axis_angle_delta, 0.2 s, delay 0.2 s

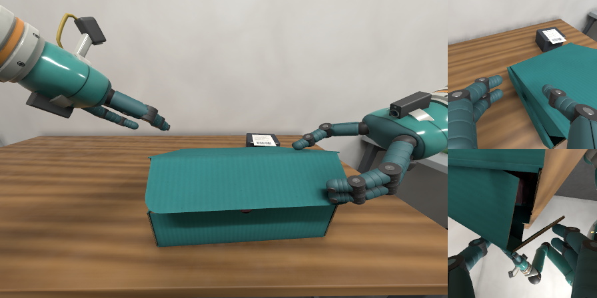R 406 -147 960, 5 87 -49, -98 -4 -19, 89, tips 0 -54 146, 12 52 147, -12 52 146. L 477 146 1008, 73 -33 -60, -44 -90 -4, 59, tips 0 38 145, 12 -37 147, -12 -37 147. Base. Head 0 24. Camera 200 0 1074, 91 0 -40, 0 -100 0

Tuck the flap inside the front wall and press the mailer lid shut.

right position: 0.0 0.0 -0.2; rotation: -0.01 -1.00 0.06 0.6; gripper: 8.9; thumb: 0.0 0.0 0.0; index: 0.0 0.0 0.0; middle: 0.0 0.0 0.0
left position: 5.5 -6.2 -0.3; rotation: 0.21 0.55 0.81 11.1; gripper: 5.9; thumb: 0.0 0.0 0.0; index: 0.0 0.0 0.0; middle: 0.0 0.0 0.0
